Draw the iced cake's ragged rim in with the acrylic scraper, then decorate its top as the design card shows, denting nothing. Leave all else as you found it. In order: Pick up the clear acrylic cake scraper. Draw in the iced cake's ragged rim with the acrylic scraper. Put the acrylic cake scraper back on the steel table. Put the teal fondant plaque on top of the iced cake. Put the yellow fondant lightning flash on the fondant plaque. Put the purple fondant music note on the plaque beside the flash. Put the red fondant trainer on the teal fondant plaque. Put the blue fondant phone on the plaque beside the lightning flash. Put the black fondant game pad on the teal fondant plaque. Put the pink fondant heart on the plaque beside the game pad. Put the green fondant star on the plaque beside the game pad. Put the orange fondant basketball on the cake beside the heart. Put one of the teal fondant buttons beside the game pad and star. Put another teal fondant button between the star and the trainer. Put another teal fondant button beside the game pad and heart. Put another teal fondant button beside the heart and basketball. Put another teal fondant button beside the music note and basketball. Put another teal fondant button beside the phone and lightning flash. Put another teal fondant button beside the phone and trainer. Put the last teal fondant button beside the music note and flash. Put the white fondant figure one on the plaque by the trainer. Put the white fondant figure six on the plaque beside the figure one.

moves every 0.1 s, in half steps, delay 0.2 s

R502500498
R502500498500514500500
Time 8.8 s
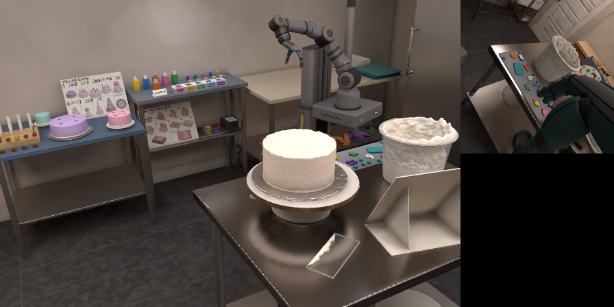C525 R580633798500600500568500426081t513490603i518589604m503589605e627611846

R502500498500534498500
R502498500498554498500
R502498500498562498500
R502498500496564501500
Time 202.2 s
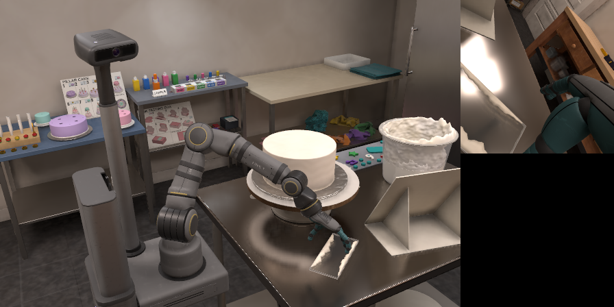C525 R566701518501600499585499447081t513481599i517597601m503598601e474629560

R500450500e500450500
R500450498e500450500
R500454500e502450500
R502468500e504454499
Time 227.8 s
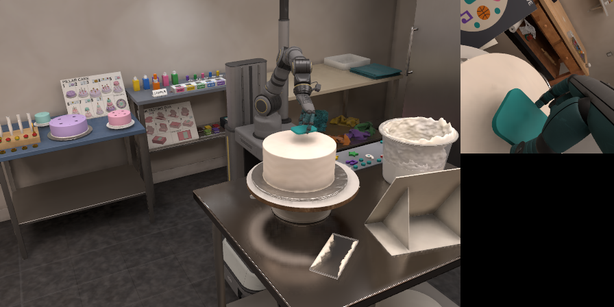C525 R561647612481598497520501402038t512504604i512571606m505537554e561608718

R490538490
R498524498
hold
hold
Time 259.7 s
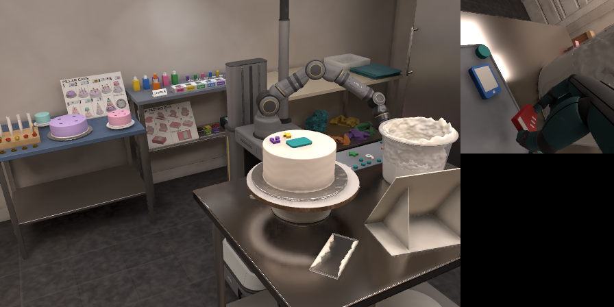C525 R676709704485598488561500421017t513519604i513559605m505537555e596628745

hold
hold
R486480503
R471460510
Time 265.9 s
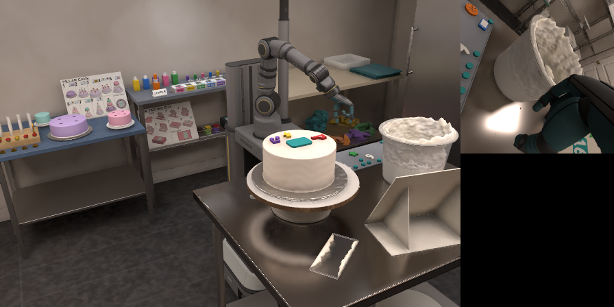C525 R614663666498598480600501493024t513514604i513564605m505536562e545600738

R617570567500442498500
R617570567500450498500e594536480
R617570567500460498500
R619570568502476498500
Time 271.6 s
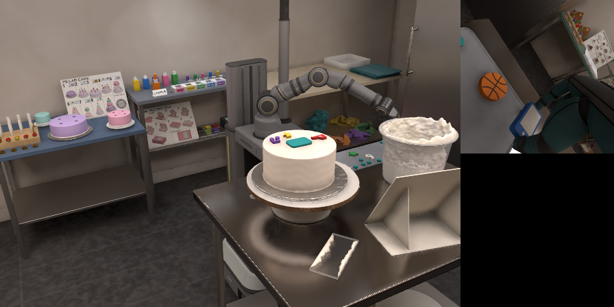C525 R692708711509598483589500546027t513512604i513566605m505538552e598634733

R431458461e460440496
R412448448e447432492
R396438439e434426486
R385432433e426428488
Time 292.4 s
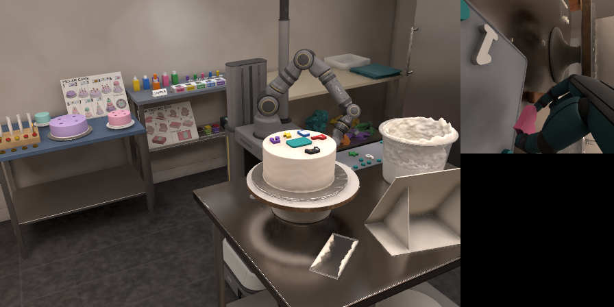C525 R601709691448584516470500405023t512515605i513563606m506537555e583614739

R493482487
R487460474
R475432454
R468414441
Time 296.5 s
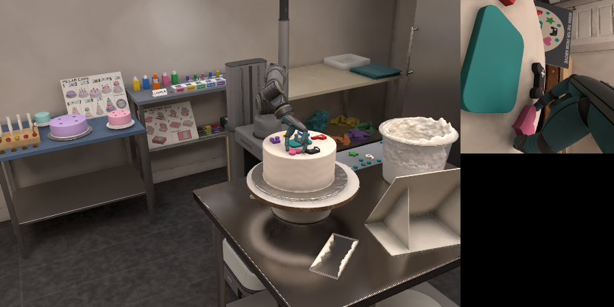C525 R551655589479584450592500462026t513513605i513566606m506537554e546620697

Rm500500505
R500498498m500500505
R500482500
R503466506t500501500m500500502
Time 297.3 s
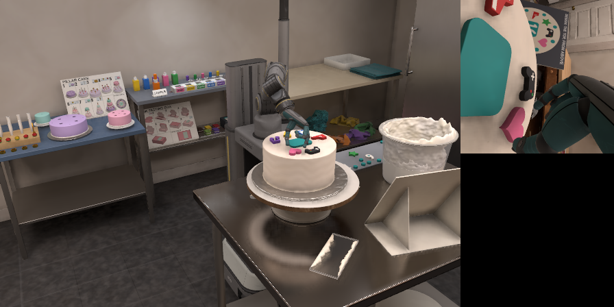C525 R552650591479584450592500460030t513511605i513568606m506537562e546619698

R578488627509520496500
R581494631509520494500
R581496631511520496500
R581496631511520494500
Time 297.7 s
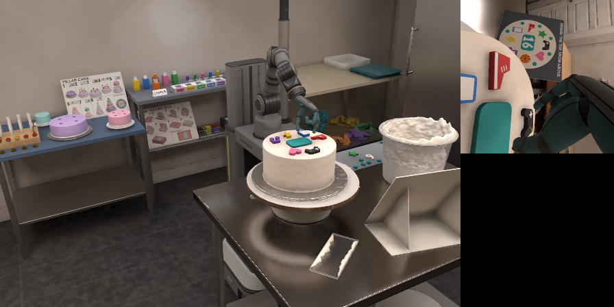C525 R564645611476586456587500452029t513511605i513568606m506537562e550606717

R580500629511520494500
R582508627509520494500
R581524623509520494500
R582544616509522494500
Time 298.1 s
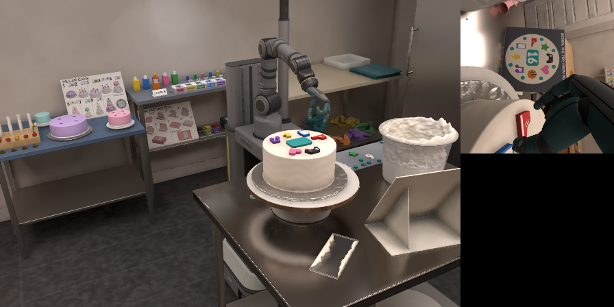C525 R579645634474589463581499441029t513511605i513568606m506537562e544600737

R578564609511522494500
R577580601511522494500
R576590597509520492500
R576592595509520492500
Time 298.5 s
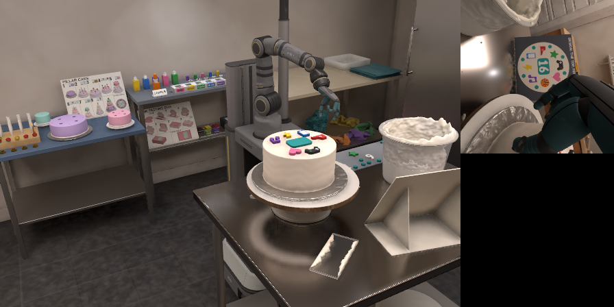C525 R593653655473592471573500431029t513511605i513568606m506537562e538600746

R574592596508520490500
R574592596508522490500
R574594596508522490500
R574592596506522491500
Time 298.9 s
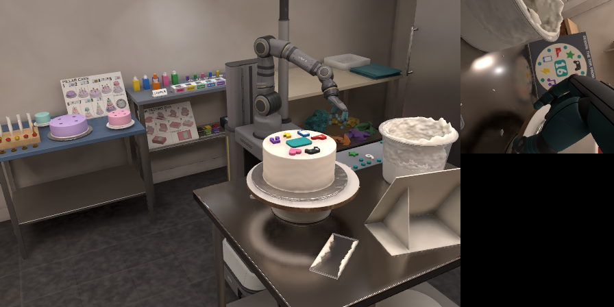C525 R607670672474594479564500423029t513511605i513568606m506537562e540600747

R574592596506520491500
R574592596506520491500
R573590592506520491500
R570586588506520491500
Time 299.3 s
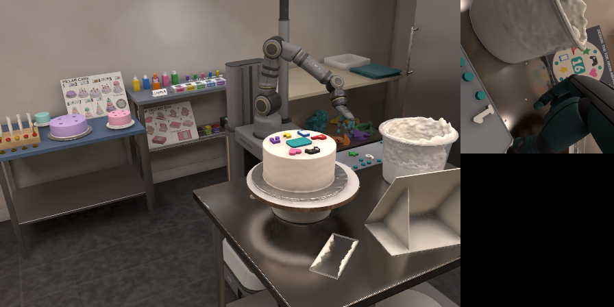C525 R620686690477596485554500416029t513511605i513568606m506537562e549600741

R561578580504518491500
R550566570504516491500
R541552555503512493500
R532540541503508493500
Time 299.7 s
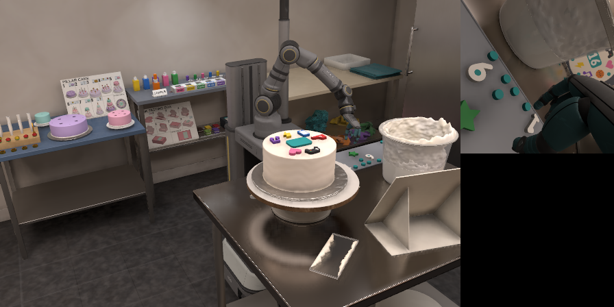C525 R632701705480597490543500410029t513511605i513568606m506537562e565605734

R519524525
R508510511502502498500
hold
hold
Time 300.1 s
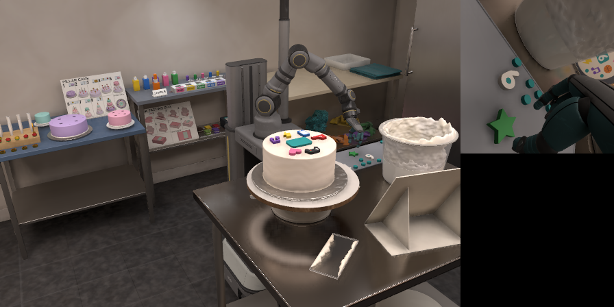C525 R638708713482598492539500408029t513511605i513568606m506537562e574610733

hold
hold
hold
R497498496
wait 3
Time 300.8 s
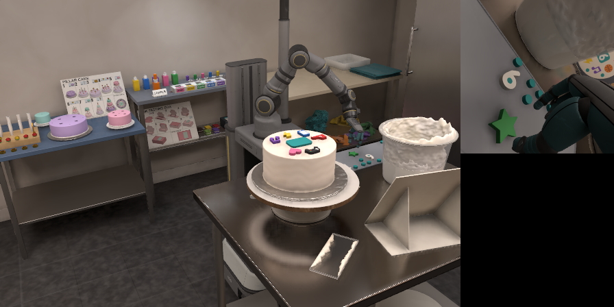C525 R638708713482598493538500408029t513511605i513568606m506537562e575610733

R498520498t500497500i500502500
R498540498
R498554498
R498552498
R498540498
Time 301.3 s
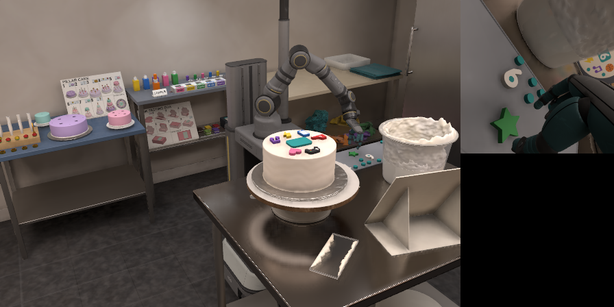C525 R638711713482598493538500408032t513509605i513570606m506537562e576611732

R498528498
R500514500
hold
hold
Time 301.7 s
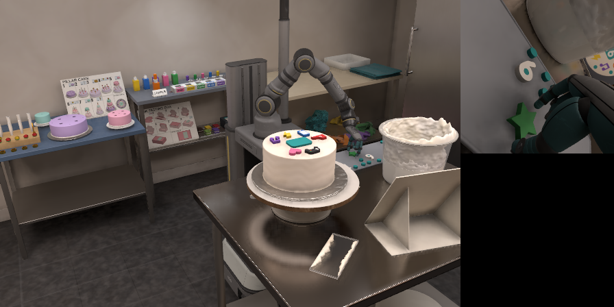C525 R638719713482598493538500408033t512508605i513570606m506537562e581614731

hold
Rt500503500i500499500
Rt500505500i500497500
hold
Rt500504500i500496500
Rt500504500i500495500
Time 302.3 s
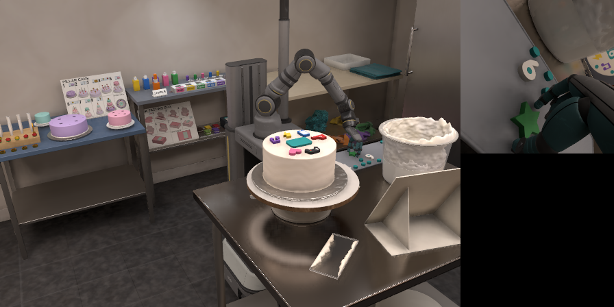C525 R638720713482598493538500408030t513510605i513569606m506537562e581615731

Rt500504500i500495500
R498498498t500501500i500499500
R498492498t500505499i500495499m500500499
R498482498t501509498i501491498m500500497
R498468498t501510498i501490498
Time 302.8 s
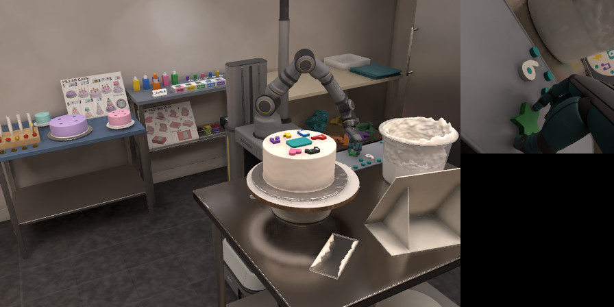C525 R638720713482598493538500408025t513513605i513566606m506537562e581615731

R498458498t501511498i501489498m500500497
R500450498m500500497
R500448498
R499462496m500500497
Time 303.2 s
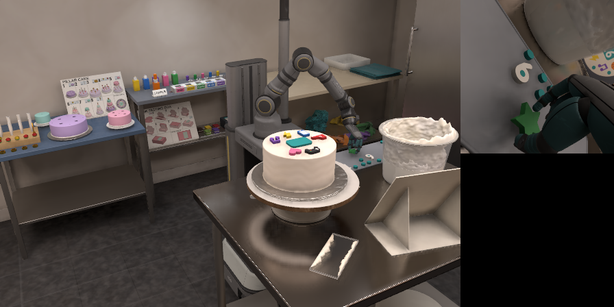C525 R638715713482598493539500408023t513515604i513564605m506537559e579613732

R498480498t500511498
R498494498i501489498m500500498
Rm500500498
hold
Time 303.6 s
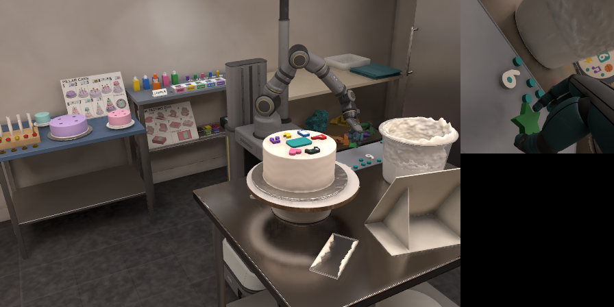C525 R638708713482598493538500408023t513515604i513564605m506537556e575610733

R497498496
R489486484m500501499
R475470468500498500500
R459450447500496500500
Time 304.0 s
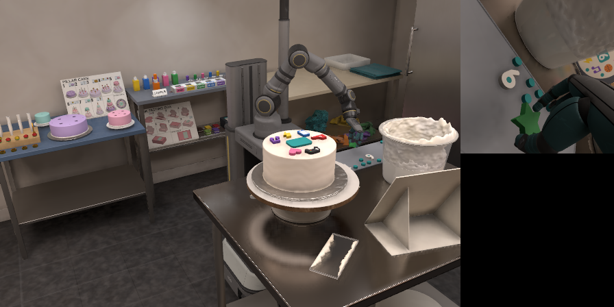C525 R638708713482598493539500408023t512515604i513564605m506537554e575610733

R445434429500492500500
R436422415500492500500
R429414408500490500500
R426410404500490500500
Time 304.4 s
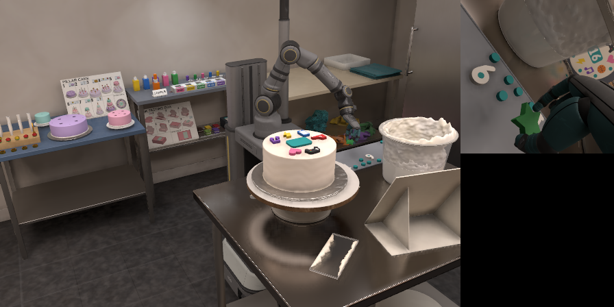C525 R631699703483598492541500409024t512515604i513564605m506538553e566605734

R426408402500488500500
R426408402500490500500
R426410402500490502500
R424410403500490502500
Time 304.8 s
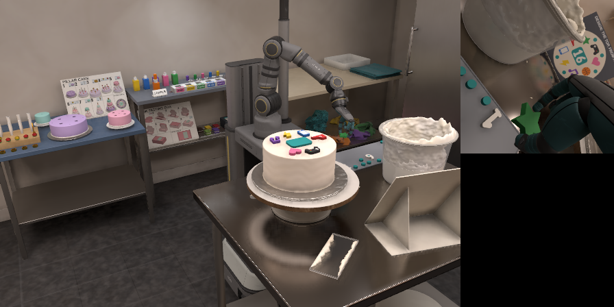C525 R618684687484598491547500412024t512515604i513564605m506538553e549600741

R425410400498488502500
R425410400498488500500
R426410402498488500500
R426410402500488500500
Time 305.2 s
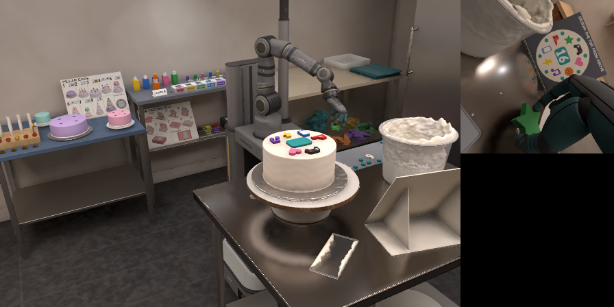C525 R605668670484598490553500415023t512515604i513564605m506538553e541600746

R425412399500488502500
R429424390500488502500
R436438380498490502500
R448458368498490500500
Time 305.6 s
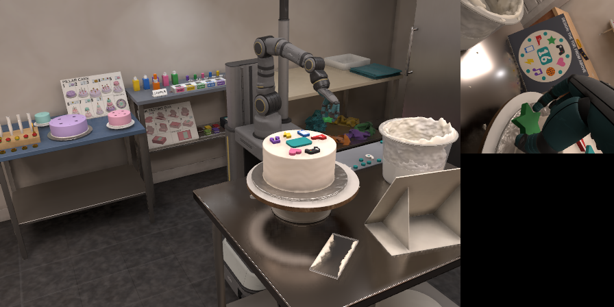C525 R592652653485598489559500419023t512515604i513564605m506538553e540600745

R456476360498490500500
R463492354498488500500
R468502356498488500500
R471512365498490500500
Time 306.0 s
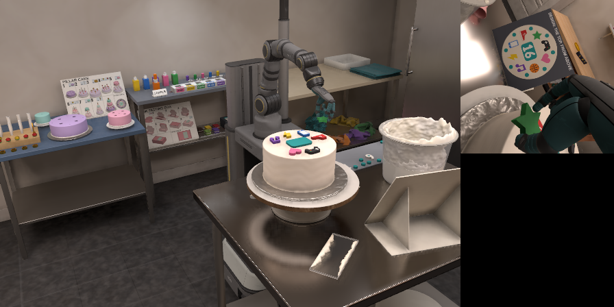C525 R582644630485598489563501423023t512515604i513564605m506538553e548601731

R474520379498492498500
R480534408
R485544436
R493546465
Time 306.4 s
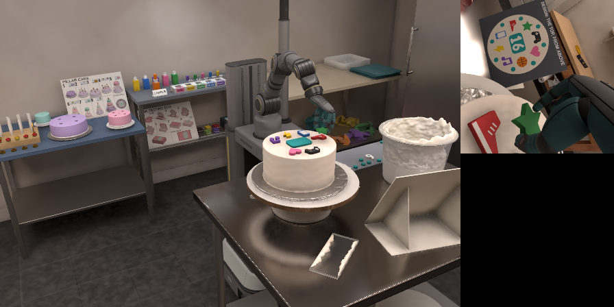C525 R577646606486598487568501427023t512515604i513564605m506538553e554612708

R497538484500500500500
R499524496
hold
hold
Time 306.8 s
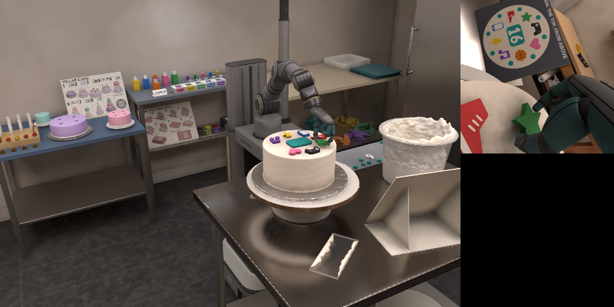C525 R576654600486598487569500427023t512515604i513564605m506538553e554618700

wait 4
R500500500
hold
Rt502511499m500500499
R500498500
hold
hold
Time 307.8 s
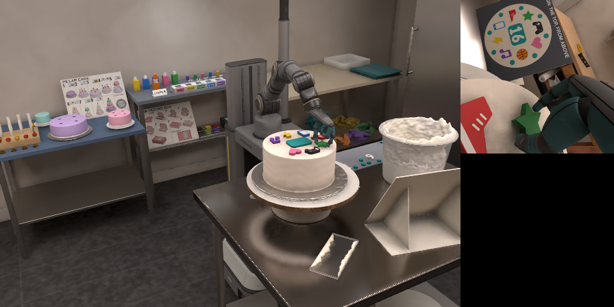C525 R576655600486598487569500427023t512515604i513564605m506538553e554618700

Rt500506499i500495499
R500500500t499500500i500499500
Rt500499500i500501500
Rt500498500i500501500
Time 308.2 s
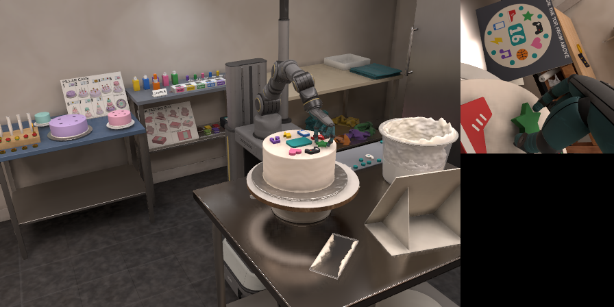C525 R576655600486598487569500427024t513515605i513564605m506538552e554618700

Rt500498500i500502500
Rt500497500i500503500
Rt500497500i500503500
Rm500499504
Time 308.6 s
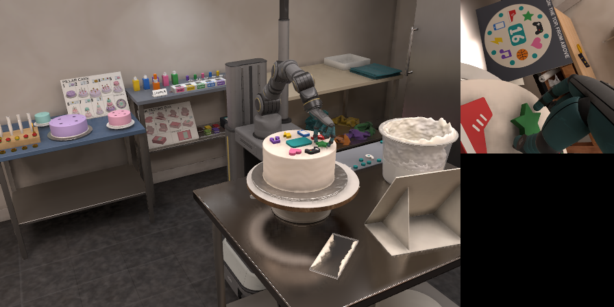C525 R576655600486598487569500427027t513512605i513566605m506538552e554618700

Rm500498506
Rm500499506
R500490500m500500505
R498472502m500501504
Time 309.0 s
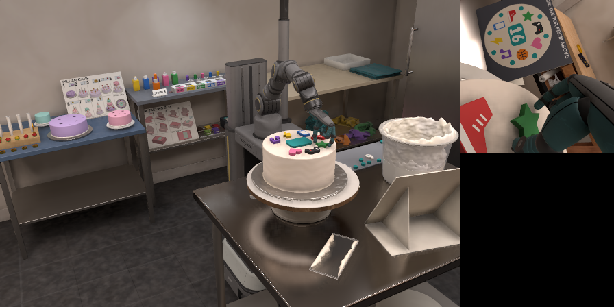C525 R576655600486598487569500427030t513510605i513569605m506536557e554618700

R500456520m500500503
R502448551
R507454588500498500500
R510468622500496500500m500500501
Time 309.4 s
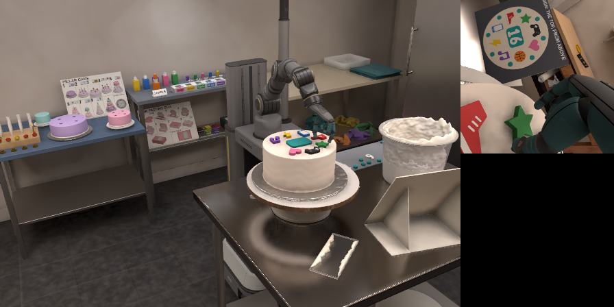C525 R576650602486598487568500427030t513510605i513569605m506536561e554618701

R510482643500494500500
R509492651500494500500
R516498652502494500500
R529508647502494500500
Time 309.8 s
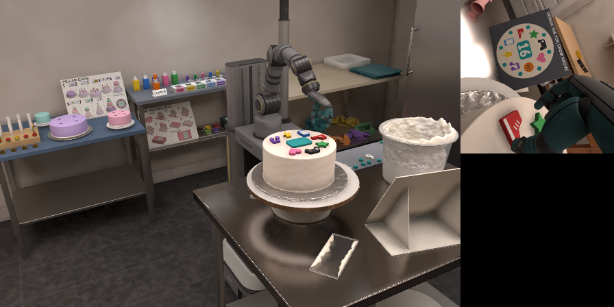C525 R578645623487598486570499429030t513510605i513569605m506536562e551605720

R549520637502494502500
R571536623502494502500
R592548604502494502500
R605558589502494500500
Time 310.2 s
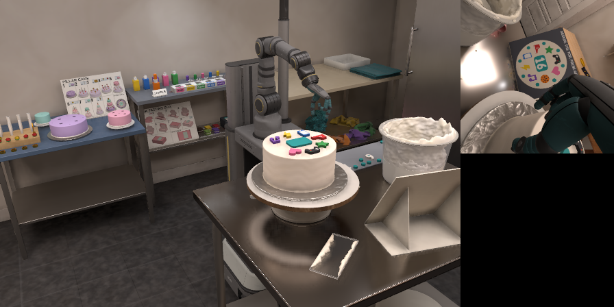C525 R584647649487598485573499431030t513510605i513569605m506536562e541600742

R611562580502494500500
R613566578502494500500
R613566578502494500500
R613566578502494500500
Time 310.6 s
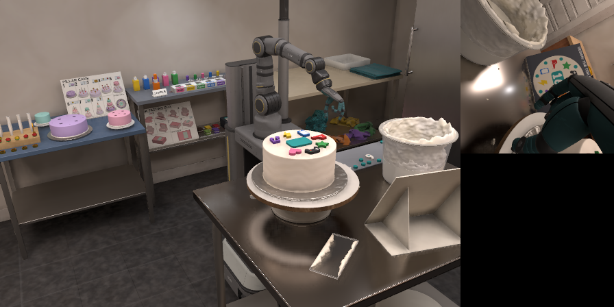C525 R602657665487598485575500434030t513510605i513569605m506536562e539600748

R613564576502494500500
R613564576500494498500
R613564576500494498500
R613566578500494498500
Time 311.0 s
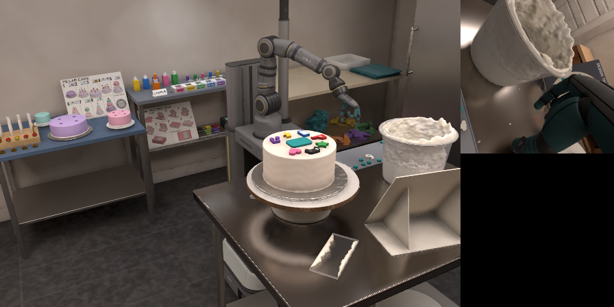C525 R622668679487598485577501436030t513510605i513569605m506536562e544600745

R613564578502494498500
R613564578502494498500e586528461
R613564576502494498500
R613564576500494498500
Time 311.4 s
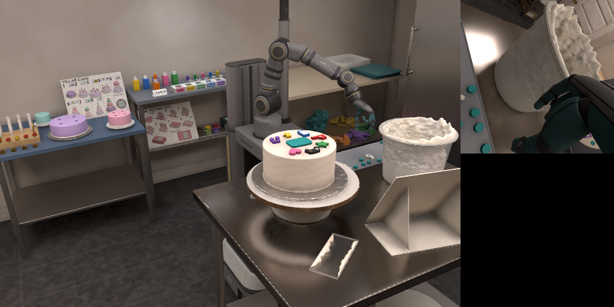C525 R643680692488598485579500439030t513510605i513569605m506536562e555602736

R613564576500494498500
R613564576500494498500
R610564574
R606562571500496498500
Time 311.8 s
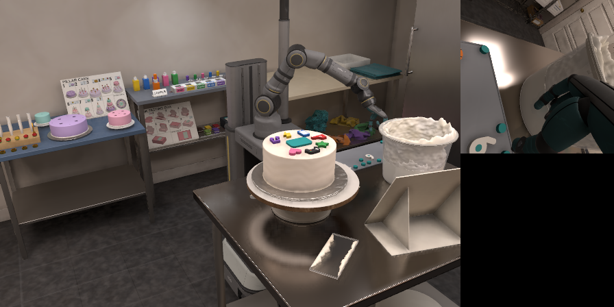C525 R663692706489598485582500442030t513510605i513569605m506536562e572609731

R596556565500496498500
R585548557500494498500
R570540545
R556532534
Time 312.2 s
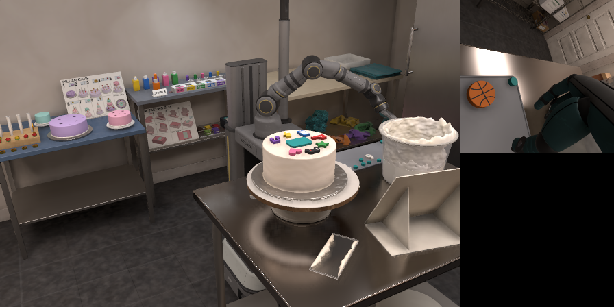C525 R682703719489598484583500444030t513510605i513569605m506536562e590623733

R537520521
R518510509
hold
R500498498500498500500
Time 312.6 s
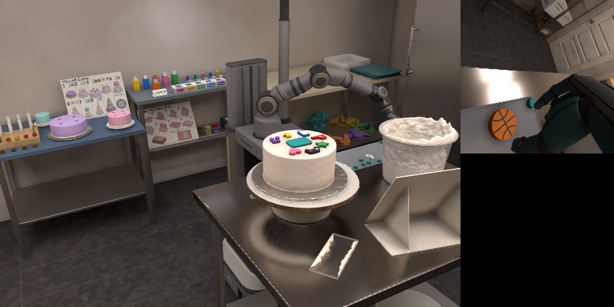C525 R691708726489598484584500446030t513510605i513569605m506536562e599634736

R498498498
hold
hold
R498518498t500497500i500503500
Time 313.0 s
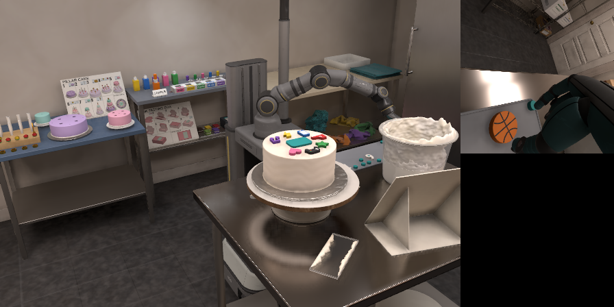C525 R692708726490598484584500446030t513510605i513569605m506536562e599635736

R498538498
R498554500
R500552500
R498542498
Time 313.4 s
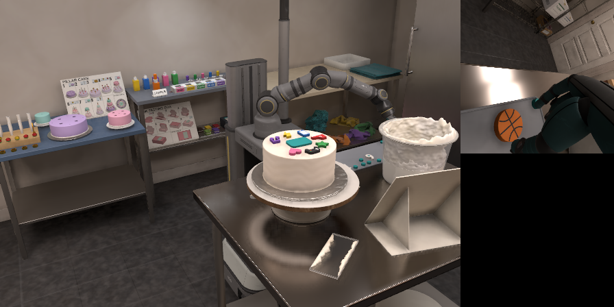C525 R692712726489598484584500446034t513508605i513571605m506536562e600636736

R498528498
R498514498
hold
hold
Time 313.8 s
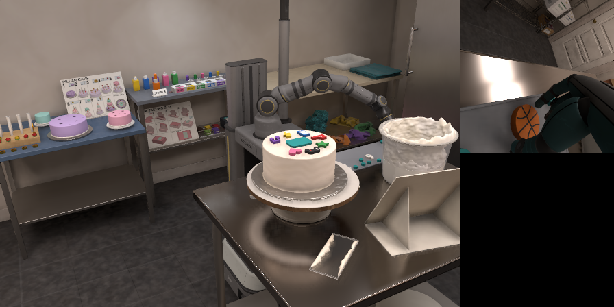C525 R692720726489598484584500446034t513507605i513572605m506536562e602640737

hold
Rt500505500i500494500
hold
Ri500494500
Rt500504500i500495500
Rt500504500i500495500
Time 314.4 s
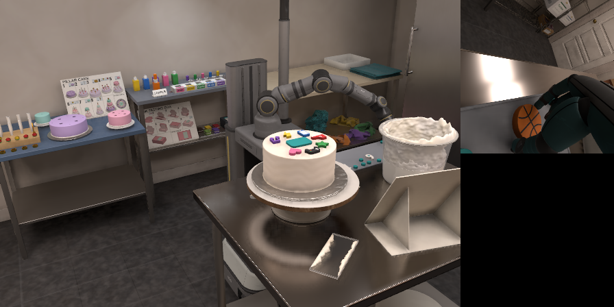C525 R692720726490598484584500446029t513510605i513567605m506536562e602640737

Rt499500500i500499500
Rt500505499i501495499m500500499
Rt500509499i501491499m500500497
R500494498t501511499i501490499
R500486498t501512498i501489498m500500497
